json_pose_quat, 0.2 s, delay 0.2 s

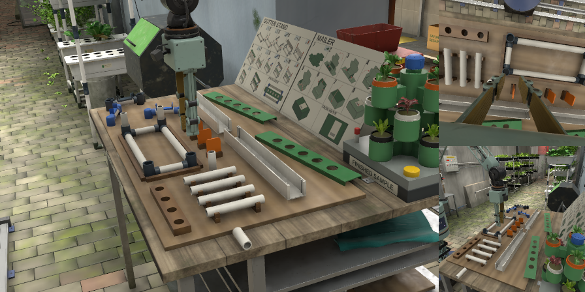R 825 -12 135, -1 1 -100, 0 100 1, 42. Base. Camera 476 -1287 628, 29 87 -39, 93 -35 -7
{"arm": {"position": [0.825, -0.012, 0.135], "rotation": [0.007, 0.000, -1.000, -0.007], "gripper": 0.042}, "base": [0.000, 0.000, 0.000]}

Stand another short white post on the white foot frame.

{"arm": {"position": [0.855, -0.080, 0.124], "rotation": [0.001, 0.000, -1.000, 0.000]}}
